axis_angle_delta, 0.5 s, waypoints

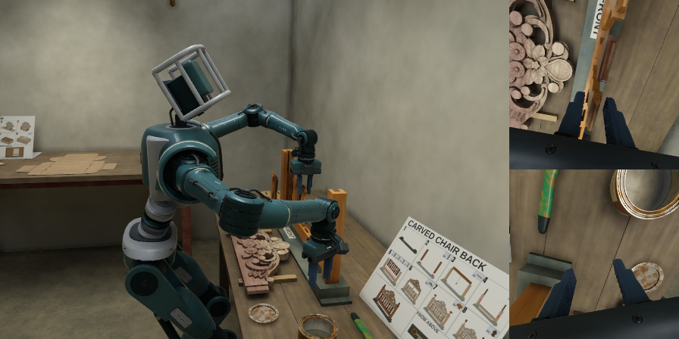R 400 -370 840, 0 0 -100, -88 -48 0, 50. L 490 72 947, 0 0 -100, 100 0 0, 26. Base. Camera 30 -1269 1419, 18 95 -27, 98 -19 2

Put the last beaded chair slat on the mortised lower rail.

right position: 0.0 0.0 0.0
left position: 0.3 0.7 4.7; rotation: -0.82 0.46 0.35 0.2; gripper: 3.0
base: 0.0 0.0 0.0
